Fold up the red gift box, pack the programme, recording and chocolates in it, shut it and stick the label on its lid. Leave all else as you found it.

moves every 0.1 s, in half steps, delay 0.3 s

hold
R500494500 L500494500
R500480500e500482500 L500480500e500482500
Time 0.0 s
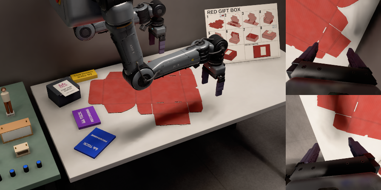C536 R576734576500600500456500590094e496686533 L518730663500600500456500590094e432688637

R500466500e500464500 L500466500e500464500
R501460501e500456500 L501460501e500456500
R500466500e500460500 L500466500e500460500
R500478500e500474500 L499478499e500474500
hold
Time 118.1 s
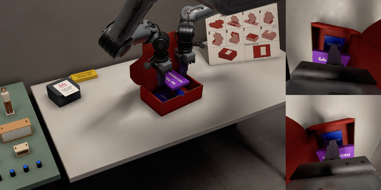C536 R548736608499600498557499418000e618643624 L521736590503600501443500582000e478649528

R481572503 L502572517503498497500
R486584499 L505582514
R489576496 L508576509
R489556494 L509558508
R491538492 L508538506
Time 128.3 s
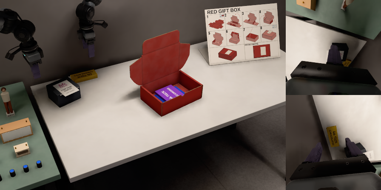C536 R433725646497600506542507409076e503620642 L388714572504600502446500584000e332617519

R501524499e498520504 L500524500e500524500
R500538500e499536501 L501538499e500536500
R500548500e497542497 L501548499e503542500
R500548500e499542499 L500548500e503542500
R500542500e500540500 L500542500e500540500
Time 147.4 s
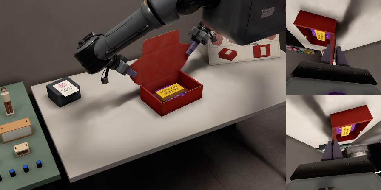C536 R553724638441570460555498416007e648644626 L490724594557570543439501579020e462645497

hold
L500500500500500500497
hold
hold
hold
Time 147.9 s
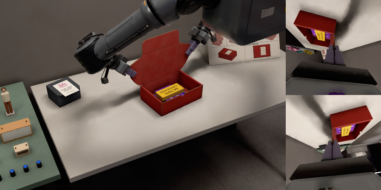C536 R553724638442571460555498417006e648644627 L490724594557570543439501579007e462645497

R503502497500512500500 L501500499500488500500
R505502493500524500500 L506502495500478500500
R507504486500530500500 L509504489500470500500
R507506486500534500500 L512504489500466500500
R505506485500538500500 L512504489500462500500
R504506483500538500500 L515504490500462500500
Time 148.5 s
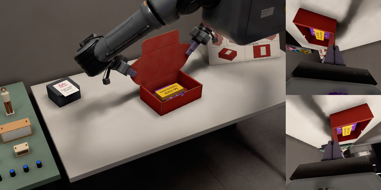C536 R554724638438571465548498412006e653645624 L490724593553570547432502574006e463645493

R503504482501538499500 L515504492500462500500
R500504482501538499500 L516504494500462500500e517508461
R498504480501538501500 L519504494501464501500
R498506480503538503500 L519504494503464503500
R497506479504536502500e521516463 L520504496504462504500
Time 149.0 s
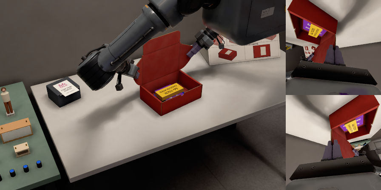C536 R555725634430571488515499401006e668649614 L493725590534570563411502546006e467648477

R496506480505536503500e515520463 L520504498505462503500
R494506478504536504500 L520506498505464503500
R494506478504536504500 L520506498505464503500
R493508480505536506500 L520506498508464503500
R491508478507536507500 L521506500508464503500
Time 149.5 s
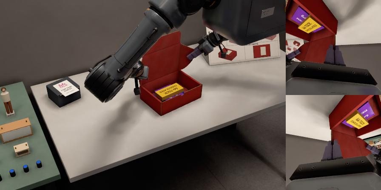C536 R556725630429569516480502402006e676653604 L498725589508568573401499512006e474652468

R493508477505536509500 L520508498508464503500
R493510480505534509500 L518508500511464504500
R493510480506534510500 L520508498511464504500
R493510480508534512500 L521510500513466502500
R493512480509532513500 L518510500515468505500
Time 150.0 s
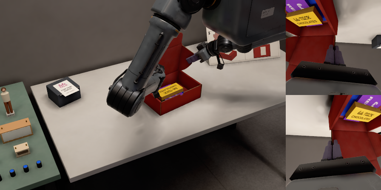C536 R555726625435563543447504415006e675663589 L502726588480562576403496478006e491663464

R493514480510530515500 L517512498517470507500
R495516483512526516500 L517514498519474507500
R497520481515520516500 L516516497524478509500
R500522484519512518500 L513520494525486513500e547512526
R502524485522508518500 L512522492525492516500
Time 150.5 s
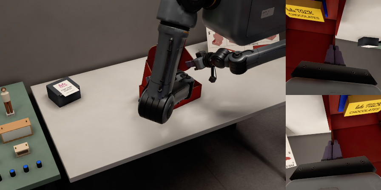C536 R554728620446550567423501437006e664673570 L507728587454550574415499448006e513673468

R502524487524504519500 L509522492525496516500
R504524489523500517500 L507522493525498516500
R503522492522500516500 L506520495522500516500
R502520493519500513500 L506516495518500514500
R500514494511498506500 L503510497511500509500
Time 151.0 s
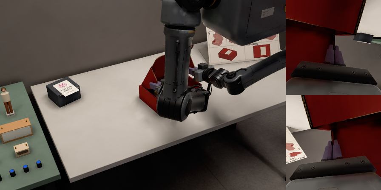C536 R555733616447525581416497446006e654676560 L511734585441525577421503438006e527676475

hold
hold
hold
L500500500499500499512
hold
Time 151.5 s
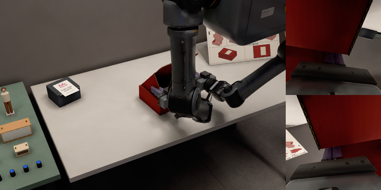C536 R556737615445508583417497445006e646678556 L512737584439507579421503439006e534678482

R497504497500500500500 L500500500500500500500
hold
hold
hold
R499502499 L502500496
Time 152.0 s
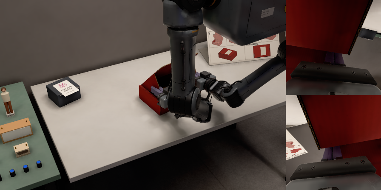C536 R556737615445508583416496445006e646678556 L512737584439507579421504439006e534678482

L512498484500502500500
L523496469
L536494450500502500500
L541490437497502503540
L514478440479506516540
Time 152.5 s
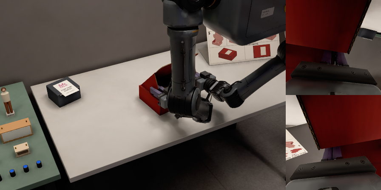C536 R556737615445508583416496445006e646678556 L513737582440507579421504439018e534678481

L479462449463510527540
L463456452455514534540e417468424
L466456455455514534540e423462431
L470458466457516533539
L470462478454518530500
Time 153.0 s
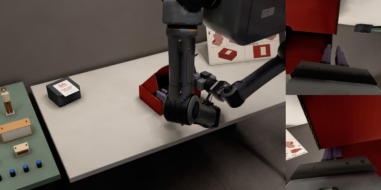C536 R556737615445508583417497445006e646678556 L517731568442514581418486444018e527673465

L470474505453522523500
L473484529451524517500
L472488541451526514500
L475488538450526512500
L474488537448526511500
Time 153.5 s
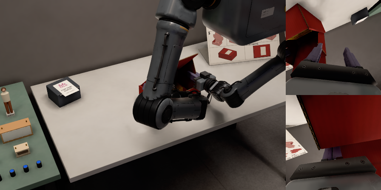C536 R556737615445508583417496445006e646678556 L509721561450535579421444475070e506663452

L475488535448526511500
L472488535450526512500
L478484533450526510500
L501458531454526506500
L528428531462526502500
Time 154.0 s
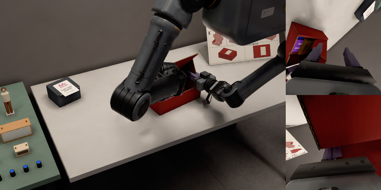C536 R556737614445508583417497445006e646678556 L501718571463566565429435525070e491660459

L545414530465528499500
L553418530469526498500
L572452543480514499500
L590486557
L595502563
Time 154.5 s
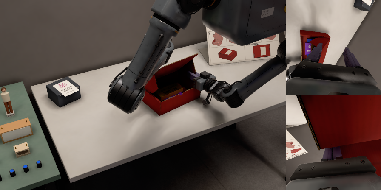C536 R556737614445508583417497445006e646678556 L504703581473586543445450567070e491666473

L594508555
L567518521497500497500
L535532485496500496500
L519544473493500493500
L511550479491500492500
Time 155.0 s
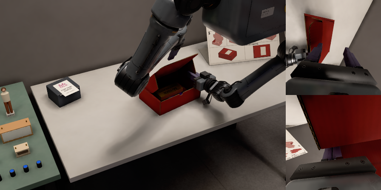C536 R556737614445508583417497445006e646678556 L527697595476590537449456574070e492669502

L505556490489500494500
L497560503492500494500
L491554511493500495500
L488544516493500495500
L484536522495500494500
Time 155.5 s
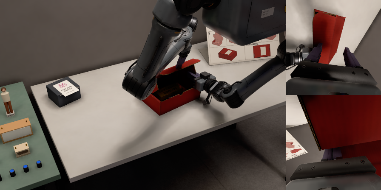C536 R556737614445508583417497445006e645678556 L533708591481594529447465577070e500673499

L484532522496500496479
L489534512496498498500
L494534505499498499469
L497526500
hold
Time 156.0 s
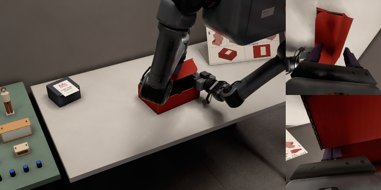C536 R556737615445508583416497445006e646678556 L531719595487597522446475580070e513677497

hold
hold
hold
R499500499500500500512
hold
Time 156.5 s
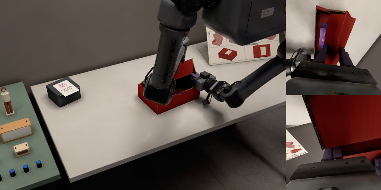C536 R556737615445508583416497445006e646678556 L531723596487597521445476580041e515677497

hold
hold
hold
hold
R503498492500504500500
R509496476500510500500e490500482
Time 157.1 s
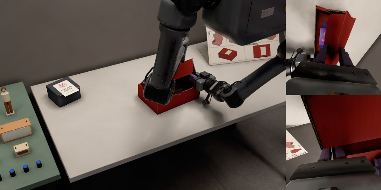C536 R555737614445508583416496445018e645678555 L531723596487597521445475580041e515677497

R520496456500510500500
R532494440
R537494436500502500512 L496510501503502503500
R530494449500500500500 L493520501511506506500
R535490482 L496528498519506513500
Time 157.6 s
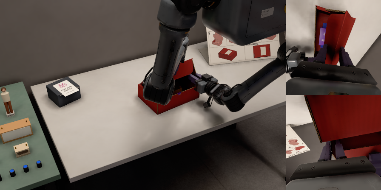C536 R559736607450508586414496450018e645678552 L530723596487597521445475580040e514677497

R561482524 L501532492522502516500
R566480535502498493500 L506536489523500514500
R541486520506490479500 L508538488525500513500
R518494500508486469500e547486538 L504540486523500514500e440464556
R513494497509486468500e539486538 L502540487522500513500
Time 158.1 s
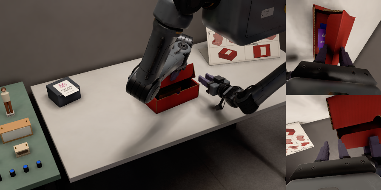C536 R572733602450509586414497450030e656675548 L531728595479591535451459577040e502674497

R516494497509486468500 L502532487511500506510
R516496497508486466500 L507520483493500495500
R514498495508486466500 L510512481478500487519
R514496495509486468500 L513508478473500484500
R516496497508486469500 L510504484474500483513
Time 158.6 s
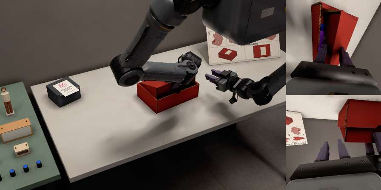C536 R578731603443519580424525440030e671671558 L533737592471582549456443569041e488666509

R514496498506486468500 L510504484474500483500
R517496495508486466500 L507506483473500484500
R517496495509486468500 L507508483473500484500
R517496495509486468500 L507514486473500484500
R517496495506488468500 L506518489474500486500
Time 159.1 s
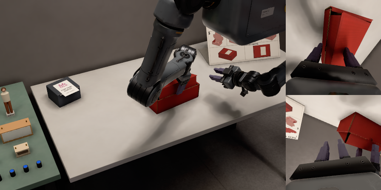C536 R582730602440531574445551434030e680665566 L536738587484595527449468580068e503674492

R517496495506488468500 L503520492478500487500
R517496495508486466500e516486524 L505520493481500487500
R517496495508486466500 L505520493486498491503
R517496498508486469500 L503516497
R517496495508486469500 L501504499
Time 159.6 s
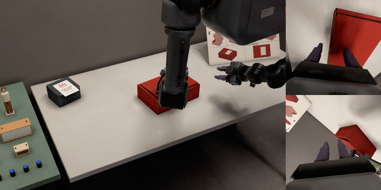C536 R587729601443545569474570433030e686661571 L537743584498600505447495585068e526678491

R519496497508486466500 L501486499
R519496497508486466500 L499460501500500500470
R517496498509486468500 L493432507
R519496497509486468500 L481430493501500501460
R519494497506488468500 L465448467505500503460
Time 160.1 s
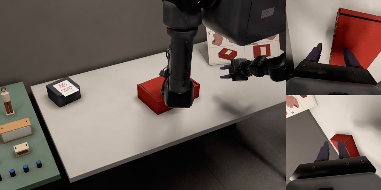C536 R592728600450557565507578438030e689657575 L538743583501600500446500584071e531679493

R514496495504490475500 L454466445508500506472
R506500498 L450472437511500506500
L450472437511500506500
L450472435509500508500
L460480452508500506500
